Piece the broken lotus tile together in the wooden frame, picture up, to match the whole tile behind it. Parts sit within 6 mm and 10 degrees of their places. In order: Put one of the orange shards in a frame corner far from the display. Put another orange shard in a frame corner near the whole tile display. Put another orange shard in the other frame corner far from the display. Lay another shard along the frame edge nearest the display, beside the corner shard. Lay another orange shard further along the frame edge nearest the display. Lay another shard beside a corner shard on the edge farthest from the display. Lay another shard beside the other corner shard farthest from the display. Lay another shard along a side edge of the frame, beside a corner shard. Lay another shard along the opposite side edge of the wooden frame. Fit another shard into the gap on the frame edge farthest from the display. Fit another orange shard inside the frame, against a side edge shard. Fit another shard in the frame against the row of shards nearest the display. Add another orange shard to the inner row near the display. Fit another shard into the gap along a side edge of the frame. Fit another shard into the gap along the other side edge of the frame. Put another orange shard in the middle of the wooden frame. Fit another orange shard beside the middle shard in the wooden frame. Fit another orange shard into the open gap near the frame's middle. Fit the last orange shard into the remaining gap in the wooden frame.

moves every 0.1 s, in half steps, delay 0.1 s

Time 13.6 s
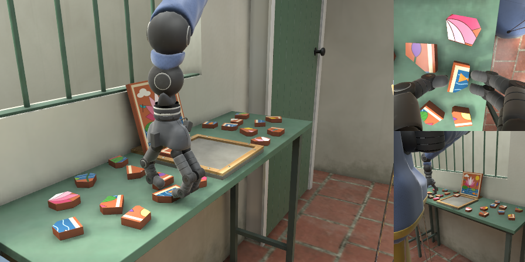C517 R480595438500600500579500438043t500467658i515532660m485532660e512448522

Rt500506500i500495500m500495500
hold
R503498499t500504500i500495500m500495500
Rt500498500i500499500m500499500
Rt500499499i500499499m500499499
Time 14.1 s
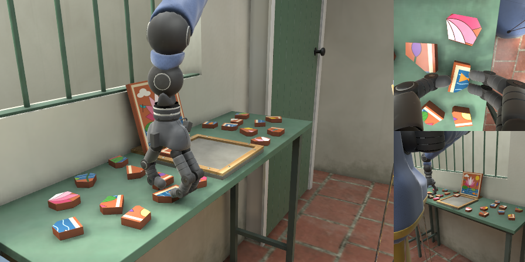C517 R480595438500600500579500438032t500473658i515527660m485527660e512448522

Rt500503498i500496498m500496498
Rt500507498i500494498m500494498
hold
Rt500505499i500495499m500496499
Rt500504499i500496499m500496499
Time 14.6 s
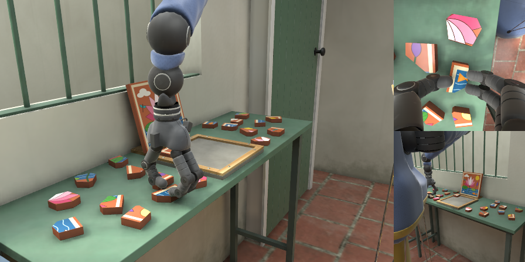C517 R480596438500600500579500438023t500477656i515522658m485522658e512448522

Rt500497502i500502502m500502502
R503494499t500488502i500512502m500511502
R503490499t500488502m500512502
R501480498
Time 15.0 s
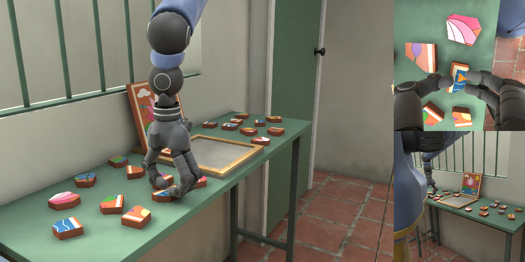C517 R480595438500600500579500438025t500475658i515523659m485523659e512448523

R500468500t500497501
R499464502500498500500
R501476503
R502488501
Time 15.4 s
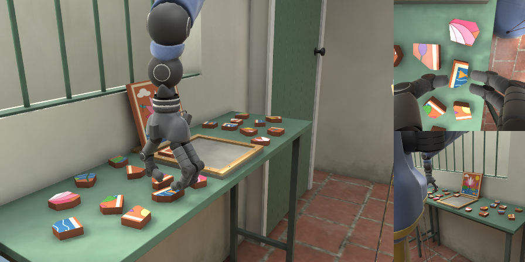C517 R480590439499600500579501439042t500467659i515531660m485531660e512444524

hold
hold
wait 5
R502498501
hold
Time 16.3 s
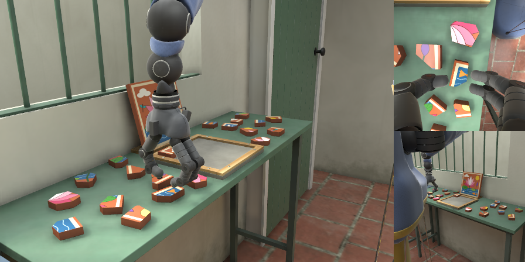C517 R480589439500600500579500439042t500467659i515531660m485532660e513444524

hold
hold
R501512498
R500526496
R502532496
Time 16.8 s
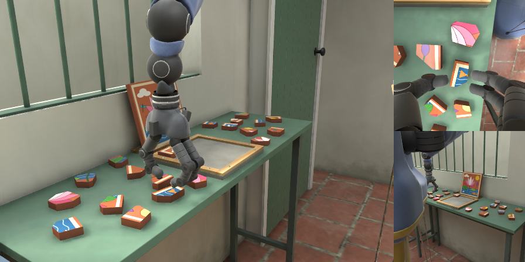C517 R480590439500600500579500439042t500467659i515531660m485532660e513444524

R501524498
R503512499500500500500e497510492
R503502499
hold
